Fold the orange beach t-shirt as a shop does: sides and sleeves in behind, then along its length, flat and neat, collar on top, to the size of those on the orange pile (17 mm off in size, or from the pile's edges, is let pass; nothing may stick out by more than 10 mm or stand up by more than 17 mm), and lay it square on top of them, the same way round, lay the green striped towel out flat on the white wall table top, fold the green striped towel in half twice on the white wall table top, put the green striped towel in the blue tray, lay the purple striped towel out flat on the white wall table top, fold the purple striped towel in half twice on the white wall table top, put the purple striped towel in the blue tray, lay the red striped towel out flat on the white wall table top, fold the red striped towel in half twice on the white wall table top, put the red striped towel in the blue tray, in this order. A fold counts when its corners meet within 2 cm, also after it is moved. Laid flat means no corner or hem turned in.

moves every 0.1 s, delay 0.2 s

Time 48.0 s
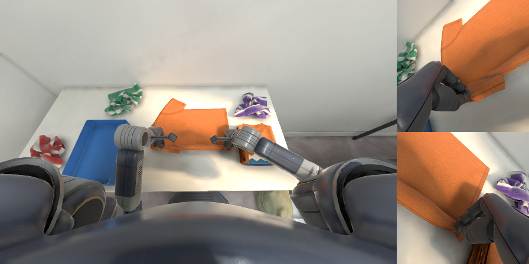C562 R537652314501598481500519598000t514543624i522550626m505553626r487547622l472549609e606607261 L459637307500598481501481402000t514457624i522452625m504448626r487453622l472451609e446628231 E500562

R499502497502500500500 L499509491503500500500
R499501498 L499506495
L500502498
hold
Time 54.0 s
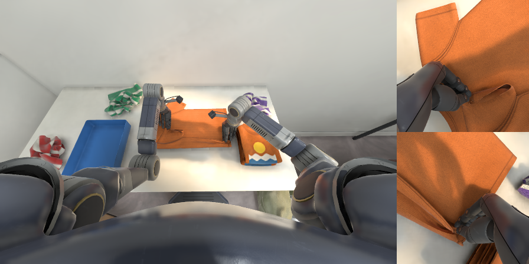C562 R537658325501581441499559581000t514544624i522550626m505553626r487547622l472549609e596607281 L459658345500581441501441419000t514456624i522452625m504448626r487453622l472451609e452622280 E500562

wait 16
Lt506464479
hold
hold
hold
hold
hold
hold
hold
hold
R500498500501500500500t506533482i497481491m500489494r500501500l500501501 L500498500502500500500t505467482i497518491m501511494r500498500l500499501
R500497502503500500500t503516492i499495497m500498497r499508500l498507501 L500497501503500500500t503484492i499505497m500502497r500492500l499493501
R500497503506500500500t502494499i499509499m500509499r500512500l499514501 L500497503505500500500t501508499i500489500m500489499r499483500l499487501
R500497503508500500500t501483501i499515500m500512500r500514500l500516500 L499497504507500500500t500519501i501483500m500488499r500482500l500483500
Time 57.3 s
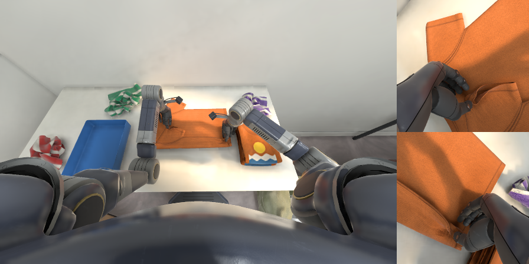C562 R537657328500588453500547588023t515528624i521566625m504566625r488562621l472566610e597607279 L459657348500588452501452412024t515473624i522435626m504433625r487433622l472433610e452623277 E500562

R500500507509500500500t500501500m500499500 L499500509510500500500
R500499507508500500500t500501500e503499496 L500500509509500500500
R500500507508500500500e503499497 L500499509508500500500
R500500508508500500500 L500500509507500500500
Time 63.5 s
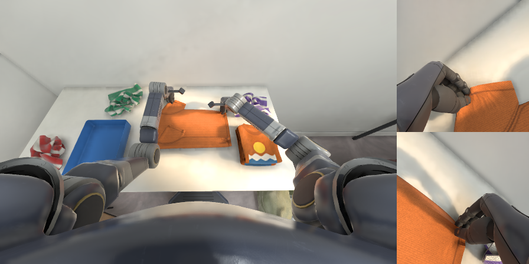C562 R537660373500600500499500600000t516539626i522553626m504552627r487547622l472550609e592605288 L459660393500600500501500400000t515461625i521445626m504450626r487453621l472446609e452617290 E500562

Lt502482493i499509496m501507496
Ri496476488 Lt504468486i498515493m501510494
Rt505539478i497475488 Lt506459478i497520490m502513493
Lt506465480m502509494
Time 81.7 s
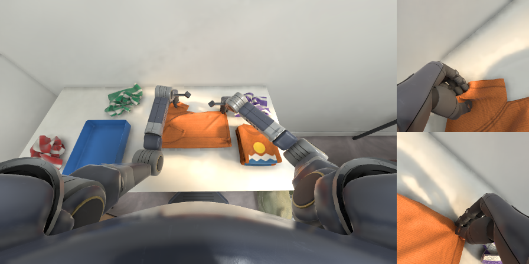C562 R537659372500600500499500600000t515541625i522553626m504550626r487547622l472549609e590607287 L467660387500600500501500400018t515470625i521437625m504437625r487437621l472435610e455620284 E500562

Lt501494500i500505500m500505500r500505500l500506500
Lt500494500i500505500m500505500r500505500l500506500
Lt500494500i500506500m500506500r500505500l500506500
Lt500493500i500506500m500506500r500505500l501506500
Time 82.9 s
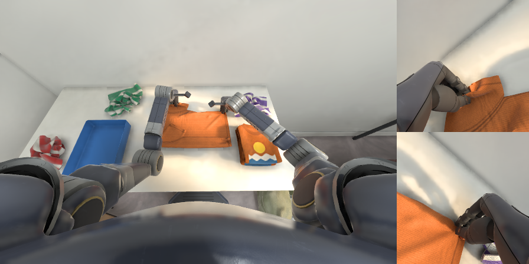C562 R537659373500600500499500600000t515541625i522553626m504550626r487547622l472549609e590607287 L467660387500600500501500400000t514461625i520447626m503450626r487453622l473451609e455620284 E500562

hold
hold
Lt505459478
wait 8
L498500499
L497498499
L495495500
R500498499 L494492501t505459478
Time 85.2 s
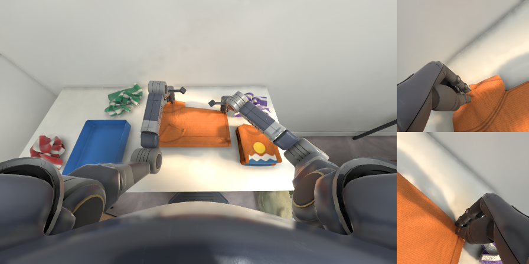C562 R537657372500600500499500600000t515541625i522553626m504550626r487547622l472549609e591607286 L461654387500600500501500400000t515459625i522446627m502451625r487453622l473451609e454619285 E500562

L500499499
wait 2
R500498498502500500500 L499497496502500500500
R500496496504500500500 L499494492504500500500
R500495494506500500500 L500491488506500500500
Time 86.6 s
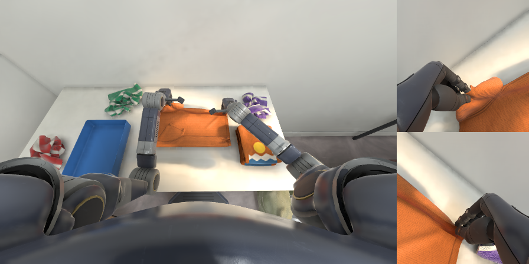C562 R537653367500599517499483599000t515541625i522553626m504550626r487547622l472549609e593612276 L461644374500598517501517402000t515459625i522446627m502451625r487453622l473451609e452627268 E500562

R500498490504500500500 L500496477503500500500
R500498490504500500500 L500497477503500500500
R500499491504500500500 L500498477504500500500
R500500491504500500500 L500500476504500500500
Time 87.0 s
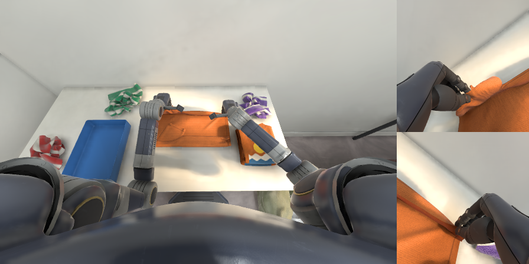C562 R538652364500597523499477597000t515541625i522553626m504550626r487547622l472549609e593615270 L461642365500597523501523403000t515459625i522446627m502451625r487453622l473451609e451629258 E500562

R500500490504500500500 L500501476504500500500
R499500490504500500500 L500502477504500500500
R499501491504500500500 L500504477504500500500
R500502491504500500500 L500506477504500500500
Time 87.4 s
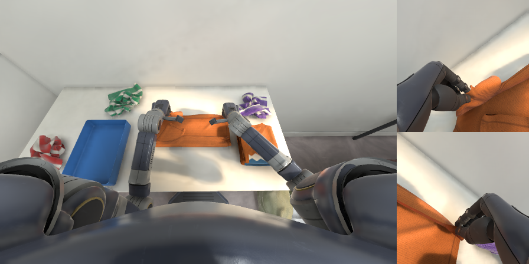C562 R538652360500596529499471596000t515541625i522553626m504550626r487547622l472549609e592618263 L461642355500596529501529404000t515459625i522446627m502451625r487453622l473451609e448630245 E500562

R500503491504500500500 L500507478504500500500
R500504491505500500500 L500510479504500500500
R500505491505500500500 L500512480505500500500
R500505492505500500500 L499514481505500500500
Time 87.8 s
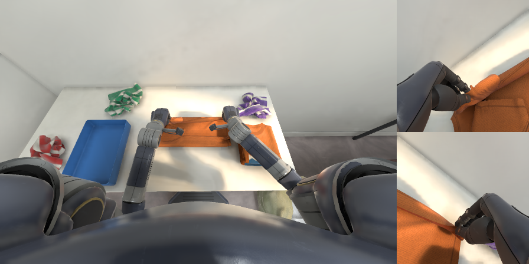C562 R538653357500594535499465594000t515541625i522553626m504550626r487547622l472549609e591619256 L461644346500594535501535406000t515459625i522446627m502451625r487453622l473451609e445628231 E500562

R500506493505500500500 L499515483505500500500
R500507495505500500500 L500517488505500500500m503511494
R500507496504500500500 L500517492505500500500e499493486
R499506497503500500500 L500513495504500500500
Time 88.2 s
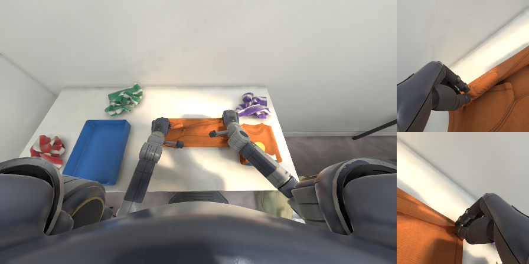C562 R538655354500590543499457590000t515541625i522553626m504550626r487547622l472549609e590620250 L461651339500591542501542409000t515459625i522446627m502451626r487453622l473451609e443623219 E500562

R499504498503499500500 L500510497503500500500
L500505498
R501501499
R500500499
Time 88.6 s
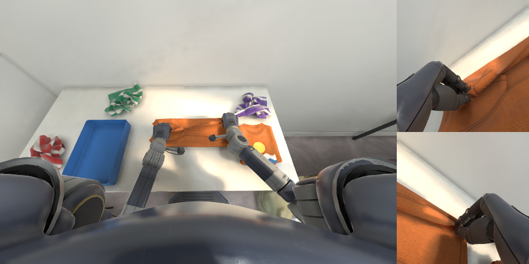C562 R538658354500588547499453588000t515541625i522553626m504550626r487547622l472549609e589621246 L462656337500588547501547412000t516458625i523446627m505450626r487453622l473451609e444621214 E500562

hold
hold
R500500499496501500500 L499499499496500500500
R500499498492501500500 L499499499492500500500
R500499498491500500500 L500499499491500500500
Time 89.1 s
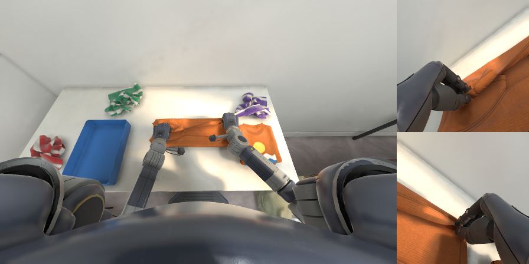C562 R538658354500588547499453588000t515541625i522553626m504550626r487547622l472549609e590620246 L462656337500588547501547412000t516458625i523446627m505450626r487453622l473451609e444621214 E500562

R500499498492500500500 L500499499492500500500
R500499498495500500500 L500499499495500500500
L500499499498500500500
hold
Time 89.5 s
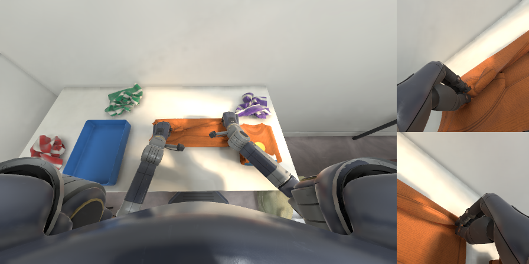C562 R538658353500593536499464593000t515541625i522553626m504550626r487547622l472549609e591620250 L461656336500593536501536407000t516458625i523446627m505450626r487453622l473451609e442623218 E500562

hold
hold
R500499499498500500500t505538479i497475488 L500499498498500500500i496525488
R500498498496500500500t503527486i498484493m500495496r500505500l499504501 L500499497496500500500t502473487i497516493m499505496r500494501l498494501
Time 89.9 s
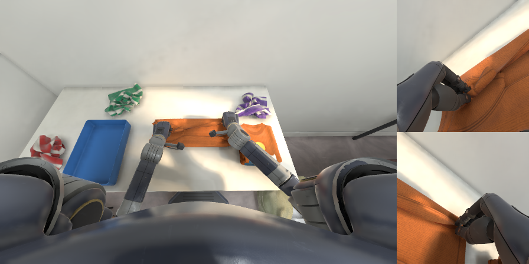C562 R538658353500594534499466594000t515541625i522553626m504550626r487547622l472549609e591620251 L461656336500594534501534406000t516458625i523446627m505450626r487453622l473451609e442623219 E500562

R500498496495500500500t501504496i499501498m500508499r500510500l499510501 L501499496495500500500t500497496i498497499m499491498r499483502l498487501
R499498494493500500500t500487500i499513499m500515500r499518500l500516500 L501499495493500500500t499516500i498493498m500486500r499481500l499481501
R498499492491500500500t500483500i499514499m501514500r500513500 L502498492491500500500t499520500i499487499m501483500r501488499l501487500
R498499490490500500500t500484501i500513499m500511500r501509500l501510499 L502499489490500500500t499519500i500486499m500488500r501492499l501492499
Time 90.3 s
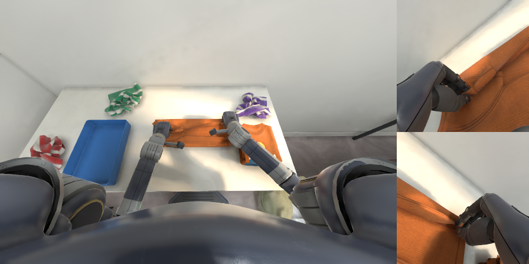C562 R538658351500596528499472596000t515542623i522555626m504555624r487554622l471556610e592619253 L462656335500596528501528404000t516458624i521443626m504444625r487442623l471442610e442624220 E500562

R500500489491500499500t500494500i500505500m500504500r501505500 L502500487491500500500t500507500i500492500m500494500l501495499
R500500488492500499500i500501500 L502499486492500500500t500501500i500498500m500499500
R499499487494500500500i500499500 L502500486494500499500i500501500
R499499487496500500500i500499500l500501500 L502500486496500500500t500499500
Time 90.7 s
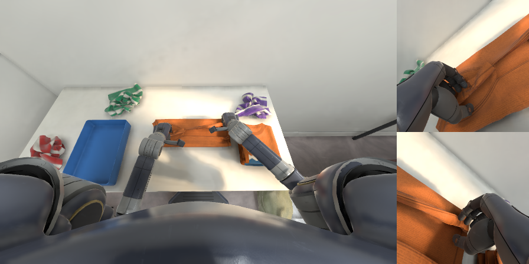C562 R537658347500599514499486599028t515525624i521569625m504568625r488567622l472569609e592618256 L463656330499599515501515401032t515477624i521430625m504430625r487431622l472430609e442625222 E500562

R500500488497500500500 L501500485497500500500t500499500
R500500489498500500500 L501500484498500500500
R500500490498500500500 L501500484498500500500
R500499490498500500500 L501500484498500500500
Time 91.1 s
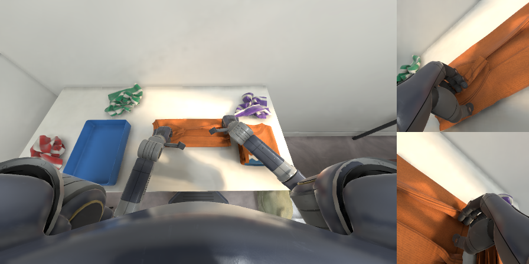C562 R537658341500600508499492600027t515526624i521568625m504567625r488568622l472570609e593618256 L463656324500600508501508400030t515476624i521431625m504431625r487430622l472429609e441624221 E500562

R499500489 L501500485
R500500489499500500500 L501500485499500500500
R500499489 L501500486
R500499488 L501500487e493494491
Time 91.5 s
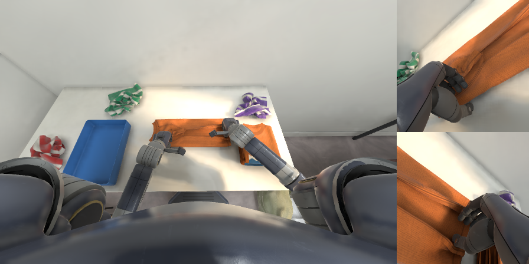C562 R537658337500600506499494600027t515526624i521568625m504567625r488568622l472570609e595617254 L464656317500600506501506400030t515476624i521431625m504431625r487430622l472429609e439621215 E500562

R499499488 L500499488
R499499488 L499498489
R499498488 L500498489
R499496487 L500497489
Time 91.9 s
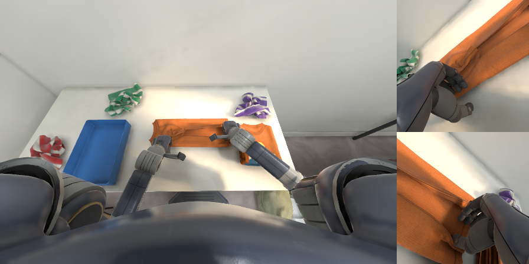C562 R537658332500600506499494600027t515526624i521568625m504567625r488568622l472570609e597616251 L464656312500600506501506400030t515476624i521431625m504431625r487430622l472429609e437619211 E500562

R499494487 L499495489
R499493487 L499495489
R499492487 L499494490
R499492487 L499493491
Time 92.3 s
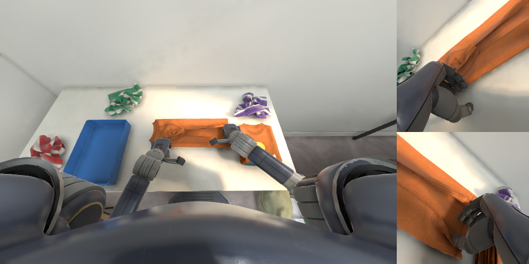C562 R537656327500600506499494600027t515526624i521568625m504567625r488568622l472570609e599614249 L464654307500600506501506400030t515476624i521431625m504431625r487430622l472429609e435616206 E500562

R498491487 L499492492
R498490487 L499492492
R499490488 L499492493
R499491489 L499492494
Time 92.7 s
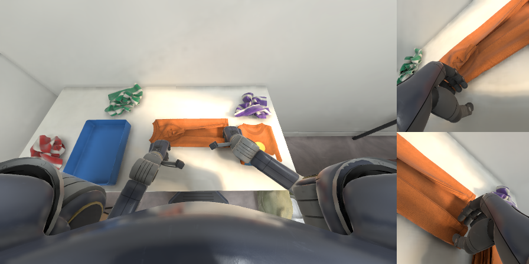C562 R536652322500600506499494600027t515526624i521568625m504567625r488568622l472570609e601613248 L464651304500600506501506400030t515476624i521431625m504431625r487430622l472429609e434613203 E500562

R499493491 L499494495
R499495494e503497503 L499496497
R499497497e502498504 L499498498
hold
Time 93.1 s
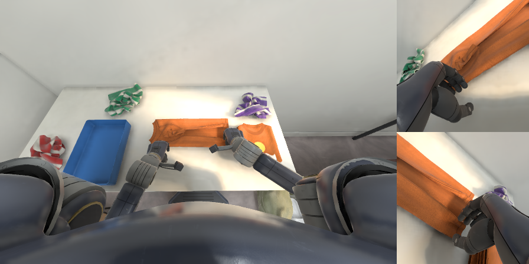C562 R536649318500600506499494600027t515526624i521568625m504567625r488568622l472570609e603611247 L463648302500600506501506400030t515476624i521431625m504431625r487430622l472429609e434611201 E500562

hold
R499498502498500500500t500495500i500505500m500506500r500506500l500506500 L501498504498500500500t500505500i500495500m500495500r500495500l500495500
R498496506497500500500t500487500i500514500m500514500r500514500l500514500 L502495509497500500500t500513500i500487500m500487500r500488500l501490500
R497493511496500500500t500480500i500520500m500517500r500516500l500519500 L503493515496500500500t500519500i500481500m500482500r500484500l501483500
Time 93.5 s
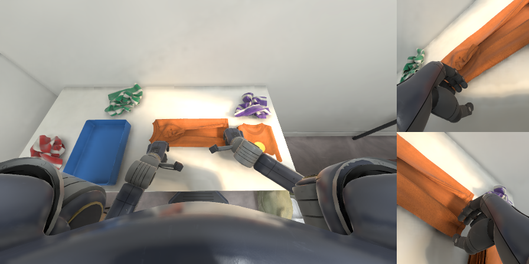C562 R536648317500600505499495600027t515526624i521568625m504568625r488568622l472570609e603611248 L463648302500600505501505400030t515476624i521430625m504430625r487430622l472428609e434611201 E500562

R496492515495500500500m500515500r500514500 L504493519494500500500m500486500r500486500
R495492518493500500500t500491500i500508500m500509500r500509500l501506499 L504492522493500500500
R495492519492500500500l501502499 L504492524492500500500l500497499
R495494519492500499500 L504494525492500500500
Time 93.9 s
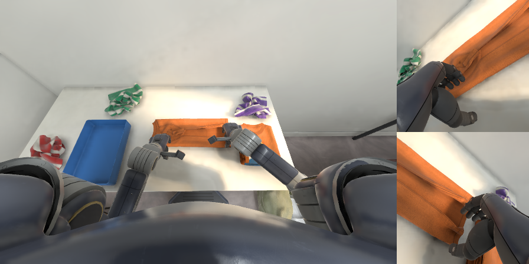C562 R534645323500600498499502600066t515506624i521588625m504587625r488587622l472590609e597616252 L465645309500600498501498400067t515494624i521412625m504412625r487413622l473410609e438620213 E500562

R496496519492500499500 L504495525492500500500
R497497520492500500500 L504496525492500500500
R498497522492501500500 L504498525491500500500
R498499524491501500500 L504500528490500500500
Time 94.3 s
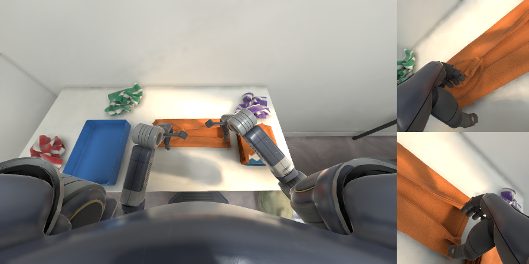C562 R532643330501599484499516599070t515504624i521589625m504589625r488589622l473589609e586621262 L467643319500599485501485401070t515496624i521411625m504411625r487411622l473408608e445628235 E500562

R497501526490500500500 L504501530489500499500
R497503528490500500500 L503503531489500499500
R497504528490500500500 L502505530489500500500
R498505522491500500500 L502507524491500500500
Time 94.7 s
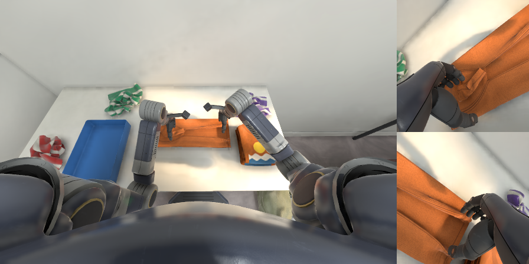C562 R531644341501595469499531595070t515504624i521589625m504589625r488589622l473589609e585615279 L469643331501595469501469405070t515496624i521411625m504411625r487411622l473408608e451629257 E500562

R499507515494501500500 L502508517494500500500
R500512507 L501511508
R500514500500500501500 L500514502
R500514497e501502496 L499515499
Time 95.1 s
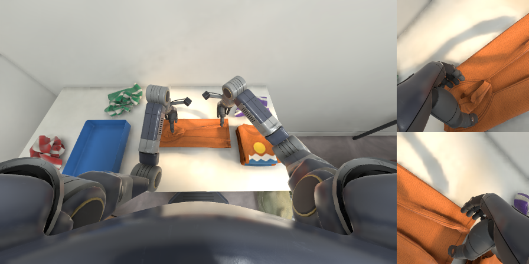C562 R530647349501591458500542591070t515504624i521589625m504589625r488589622l473589609e582609290 L470647340500590457501457410070t515496624i521411625m504411625r487411622l473408608e454625271 E500562

R500512498 L499512499
R500507498 L500507499
L500502499
hold
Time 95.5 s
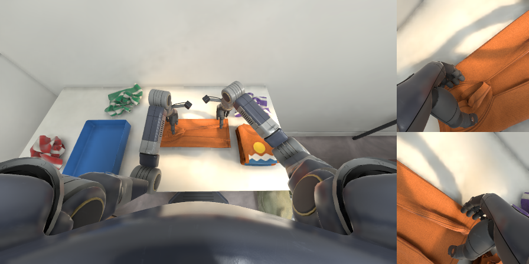C562 R530653349500591458499542591070t515504624i521589625m504589625r488589622l473589609e582610289 L469653341500591458501458409070t515496624i521411625m504411625r487411622l473408608e453626270 E500562

hold
hold
R499500498 L500500496
R499500495 L500500493
R500500492 L500499490
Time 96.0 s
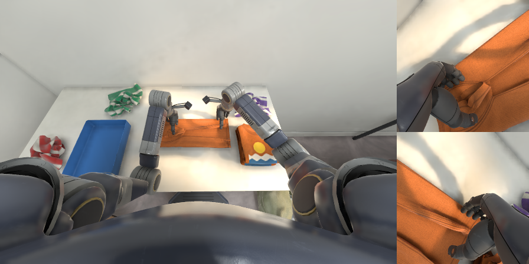C562 R530653349500591458499542591070t515504624i521589625m504589625r488589622l473589609e582611288 L469653341500591458501458409070t515496624i521411625m504411625r487411622l473408608e453626269 E500562

R500500490 L500499487
R500500488 L500500484
R500500487 L500500483
R500500488 L500500483
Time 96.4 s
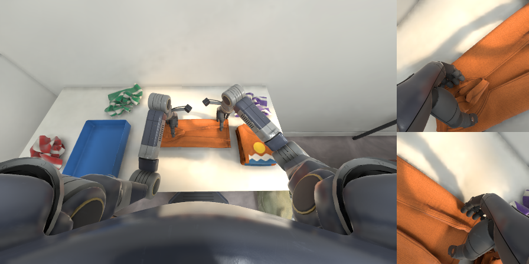C562 R530653345500591458499542591070t515504624i521589625m504589625r488589622l473589609e582612286 L469653336500591458501458409070t515496624i521411625m504411625r487411622l473408608e453627266 E500562

R499501488 L500500483
R500501487 L500500483
R500500487 L500500482
R500500487 L500500482
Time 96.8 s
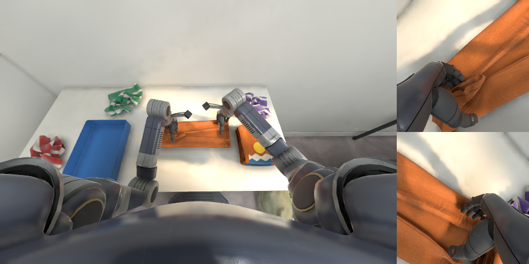C562 R530654340500591458499542591070t515504624i521589625m504589625r488589622l473589609e583615282 L470653329500591458501458409070t515496624i521410625m504411625r487411622l473408608e451629260 E500562

R500500487 L500500482
R500500487 L500500482
R500500488 L500500482
R500500487 L500499483
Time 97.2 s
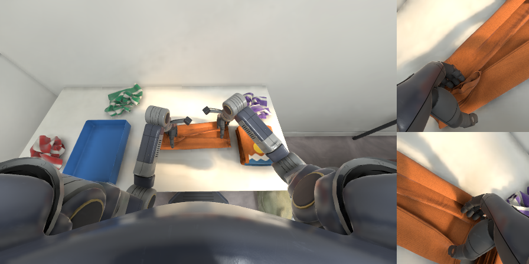C562 R530654335500591458499542591070t515504624i521589625m504589625r488589622l473589609e582617278 L470653322500591458501458409070t515496624i521410625m504411625r487411622l473408608e450629253 E500562

R500499487e502502493 L500499484
R500498487501500499500 L500498484501500500500
R500496487502500499500 L500496484502500500500
R500492485505500500500 L499492485505500500500
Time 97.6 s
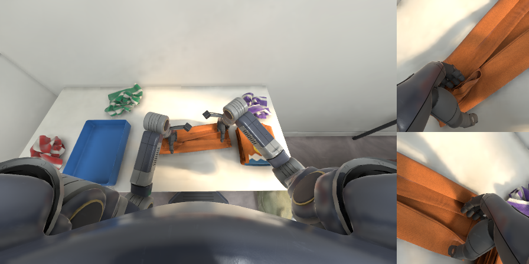C562 R531654330500591458499542591070t515504624i521589625m504589625r488589622l473589609e583619274 L470653315500591458501458409070t515496624i521410625m504411625r487411622l473408608e448630247 E500562

R500489484509500500500 L499488486509500500500
R500487484511500500500 L500487485511500500500
R499487484511499500500 L500488484511500500500
R500489485510499500500 L500490484510500500500
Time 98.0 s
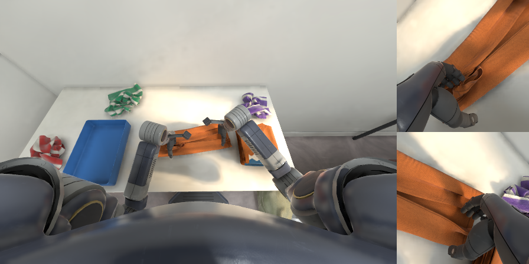C562 R531650324500595468500532595070t515504624i521589625m504589625r488589622l473589609e582622265 L470649309500595468501468405070t515496624i521410625m504411625r487411622l473408608e446629238 E500562

R501490485510500500500 L499492484510500500500
R501491484510500500500 L498493484510500500500
R501492483510500500500 L498493484510500500500
R502494484509500500500 L498494485509500500500
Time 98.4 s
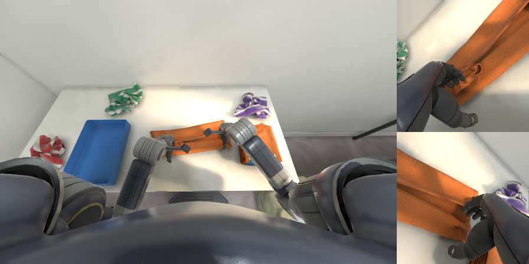C562 R531645319500599484499516599070t515504624i521589625m504589625r488589622l473589609e582624253 L469645303500599483501483401070t515496624i521410625m504411625r487411622l473408608e440625224 E500562

R502495485507500500500 L498495486508500500500e479480472
R501496488506500500500 L498496488507500500500
R500497491504500500500 L498498492505500500500
R500499495502500500500 L499499496503500500500
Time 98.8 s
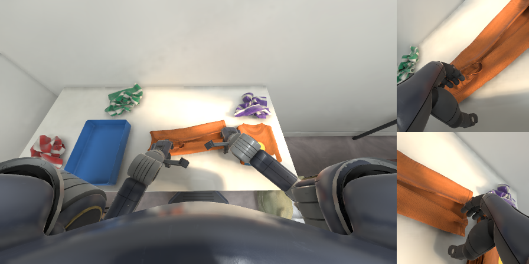C562 R532643313501600497499503600070t515504624i521589625m504589625r488589622l473589609e594618249 L469643298500600496501496400070t515496624i521410625m504411625r487411622l473408608e432617210 E500562

hold
hold
L500500499
R500499499
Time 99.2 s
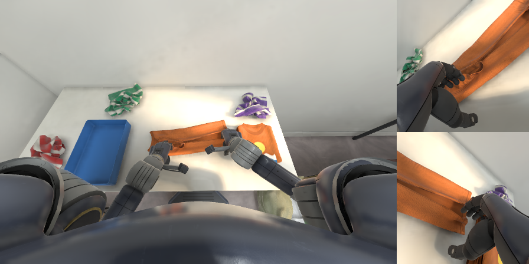C562 R532642312500600500500500600070t515504624i521589625m504589625r488589622l473589609e598615249 L468642296500600500501500400070t515496624i521410625m504411625r487411622l473408608e428613205 E500562

R500500501500499500500t500510500i500492500m500492500r500492500l499494500 L500500500t500494500i500506500m500505500r500508500l500507501
R500501505t500513500i500488500m500488500r500489500l499490500 L499500503r500509500
R499503511500498500500t500513500i500488500m500488500r500489500l499490500 L498500506t500494500i500506500m500505500r500504500l500506500
R498504516500497500500t500511500i500488500m500488500r500488500l500490499 L498501509t500495500i500506500m500505500r500503500l500504500
R498506520500497500500t500501500i500498500m500499500r500494500l500496500 L497501512t500496500m500505500
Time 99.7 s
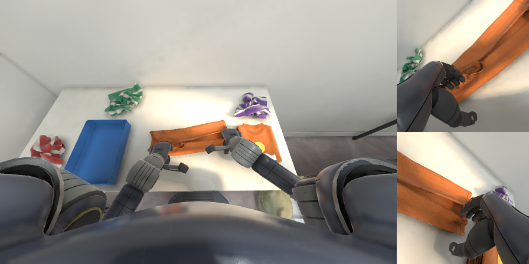C562 R532643313500600500499500600055t515512624i521582625m504582625r488582622l473582610e597616249 L468642297500600500501500400062t515492624i521415625m504415625r487417622l473414609e429613206 E500562

R498506522500497501500t501513497i500492498m500496499r500494500l500495500e487508503 L497501514t500491500i500505500m500502500
R498506524501497500500t500503500i500496500m500496500l500498500 L497502514t500498500i500501500m500502500
R498506524501497500500t500502500 L497502513
R498506524500496500500t500506500i500497500m500498500 L497501513
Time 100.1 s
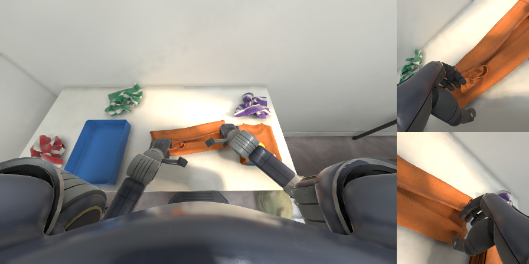C562 R531645321500600499494501600036t515522624i521572625m504574625r488572622l472574609e593618250 L467643302500600500501500400050t515485624i521421625m504420625r487420622l473418609e432617210 E500562

R498506524500496500500t502522494i499488497m500494498 L497501514i500499500
R497506524501497500500t500498501i500501500m500499500 L497501514t500501500
R498506524501497500500m500501501 L497501513
R498506522501497500500 L497501512
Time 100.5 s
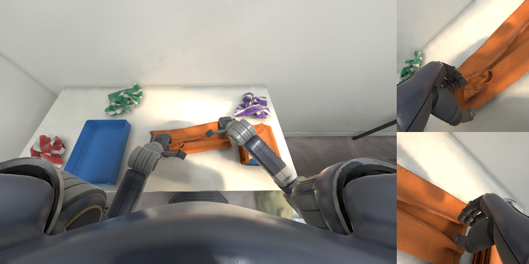C562 R530648332500600499488501599018t516534622i521564624m504568624r488570622l472572609e588621255 L466644308500600500501500400049t515485624i521421625m504421625r487420622l473418609e436621215 E500562

R499505520501497500500 L498501512
R499504517501497500500 L498500510
R499503513 L498500507
R500502507 L499500503
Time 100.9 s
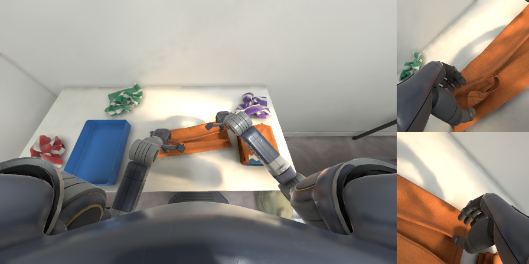C562 R529651342501600500484501599029t515525625i521569625m504569625r488570622l472572609e586621261 L465644314500600500501500400050t515486624i521421625m504421625r487420622l473418609e439624221 E500562

R500500502
hold
R499499499500499500500
L500500500
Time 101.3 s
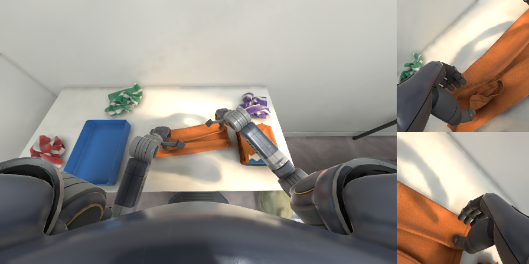C562 R529652346500600500482500598030t515525625i521569625m504569625r488570622l472572609e586620264 L464645316500600500501500400050t515486624i521421625m504421625r487420622l473418609e440625223 E500562

R500500499500500500500
L500500500499500500500t500492500i500508500m500508500r500509500l500508500
R500500499 L500500501497500500500t500496500i500502500m500501500r500506500l500506500
R500501499 L499500503494500500500t501484498i500507499m500504499r500505499l500505500
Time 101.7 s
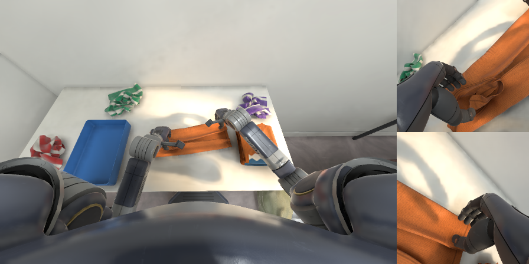C562 R529652346500600500482500598030t515525625i521569625m504569625r488570622l472572609e586620265 L464645316500600500501500400050t515486624i521421625m504421625r487420622l473418609e440625223 E500562

R500502499 L499501505491500500500t500496500i500505500m500505500r500505499l500504500
R500502499 L500502507489500500500t500498500i500504500m500504500l500504500
R500503499 L500502507488500500500t499501501i500503501m500504501r500503500l500503500
R500503499 L499503506488500500500t500492499i500504500m500502500
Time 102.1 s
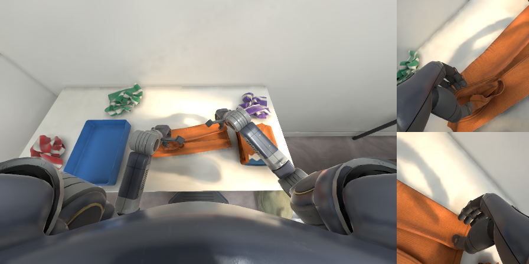C562 R529653346500600500482500598030t515525625i521569625m504569625r488570622l472572609e586620264 L464645318500600491501491400031t516474624i521428625m504427625r487428621l473426609e443627230 E500562

R500503499 L499503505488500500500t502477493i500511497m500506498
R500503499 L500503505487500500500t500501500i500501500m500501500
R500503499 L500504504487500500500i500497501
R500503499 L499505503487500500500
